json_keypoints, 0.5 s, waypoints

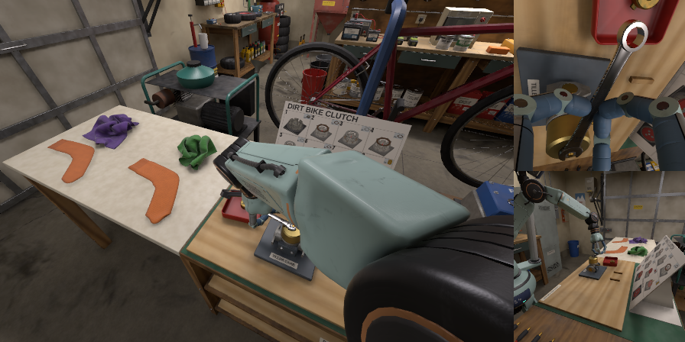R 338 449 120, 35 -9 -93, 94 -3 35, 6, tips 0 -18 131, 7 4 132, -3 5 132. Base. Camera 40 262 615, 57 45 -69, 62 -78 0
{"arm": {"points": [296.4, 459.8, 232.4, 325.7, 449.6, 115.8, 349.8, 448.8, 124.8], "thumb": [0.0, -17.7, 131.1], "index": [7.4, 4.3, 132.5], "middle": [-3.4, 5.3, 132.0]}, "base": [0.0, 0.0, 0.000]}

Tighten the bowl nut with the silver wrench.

{"arm": {"points": [320.5, 464.0, 231.3, 348.9, 446.3, 115.7, 367.0, 441.4, 122.6], "thumb": [0.0, -6.3, 125.3], "index": [-7.5, -4.1, 119.1], "middle": [9.1, -5.2, 118.3]}}
